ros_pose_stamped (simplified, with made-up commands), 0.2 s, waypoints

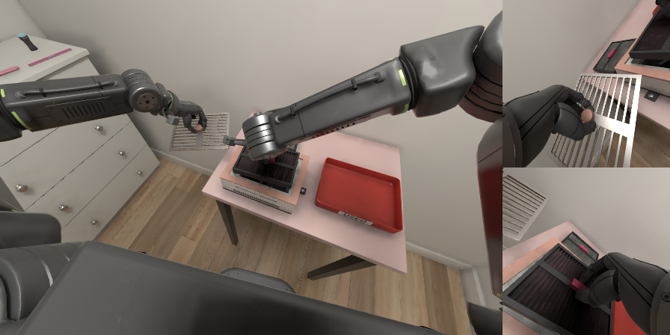R 448 42 917, 0 1 -100, 99 -17 0, 8, tips 13 28 105, 21 48 106, 5 49 105, -8 35 48, -18 34 43. L 512 284 916, 0 0 -100, -90 43 0, 10, tips 14 -31 103, 23 -55 105, 4 -51 104, -8 -36 47, -18 -35 43. Base. Camera 124 18 1326, 56 13 -82, 22 -98 0
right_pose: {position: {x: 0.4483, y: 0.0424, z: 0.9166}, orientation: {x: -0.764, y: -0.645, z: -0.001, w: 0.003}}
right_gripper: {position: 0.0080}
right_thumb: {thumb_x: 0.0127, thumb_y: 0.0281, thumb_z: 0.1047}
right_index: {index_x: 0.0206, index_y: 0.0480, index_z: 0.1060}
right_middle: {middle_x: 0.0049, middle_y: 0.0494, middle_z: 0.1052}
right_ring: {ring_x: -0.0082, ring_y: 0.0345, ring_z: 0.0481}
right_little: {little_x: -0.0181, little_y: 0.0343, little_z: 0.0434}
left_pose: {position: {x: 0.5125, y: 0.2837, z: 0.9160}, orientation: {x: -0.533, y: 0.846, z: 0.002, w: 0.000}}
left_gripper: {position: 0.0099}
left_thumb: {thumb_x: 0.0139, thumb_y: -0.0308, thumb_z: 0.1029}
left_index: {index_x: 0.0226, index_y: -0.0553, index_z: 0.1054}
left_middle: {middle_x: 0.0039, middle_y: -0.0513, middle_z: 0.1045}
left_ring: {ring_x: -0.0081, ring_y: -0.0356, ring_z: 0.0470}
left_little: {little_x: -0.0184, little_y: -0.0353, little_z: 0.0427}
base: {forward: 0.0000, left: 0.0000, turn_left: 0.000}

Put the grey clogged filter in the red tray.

right_pose: {position: {x: 0.4492, y: 0.0169, z: 0.9175}, orientation: {x: -0.765, y: -0.644, z: 0.000, w: 0.001}}
right_gripper: {position: 0.0000}
right_thumb: {thumb_x: 0.0143, thumb_y: 0.0373, thumb_z: 0.1017}
right_index: {index_x: 0.0192, index_y: 0.0425, index_z: 0.1039}
right_middle: {middle_x: 0.0054, middle_y: 0.0454, middle_z: 0.1032}
right_ring: {ring_x: -0.0083, ring_y: 0.0342, ring_z: 0.0486}
right_little: {little_x: -0.0178, little_y: 0.0344, little_z: 0.0434}
left_pose: {position: {x: 0.5124, y: 0.2843, z: 0.9160}, orientation: {x: -0.528, y: 0.849, z: -0.002, w: 0.001}}
left_gripper: {position: 0.0000}
left_thumb: {thumb_x: 0.0141, thumb_y: -0.0346, thumb_z: 0.1019}
left_index: {index_x: 0.0203, index_y: -0.0503, index_z: 0.1044}
left_middle: {middle_x: 0.0052, middle_y: -0.0480, middle_z: 0.1032}
left_ring: {ring_x: -0.0081, ring_y: -0.0354, ring_z: 0.0471}
left_little: {little_x: -0.0180, little_y: -0.0349, little_z: 0.0426}
base: {forward: 0.0001, left: -0.0003, turn_left: 0.000}
